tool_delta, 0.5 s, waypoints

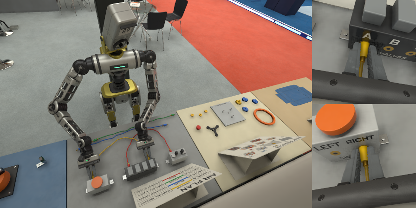R -294 958 250, 30 58 -76, -93 0 -37, 14. L 26 958 372, 30 58 -76, -93 0 -36, 14. Base. Camera 1001, 6 75 66, 100 -8 0

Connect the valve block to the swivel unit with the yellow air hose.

R500499498500500500515 L499500499500500500514 B500500500
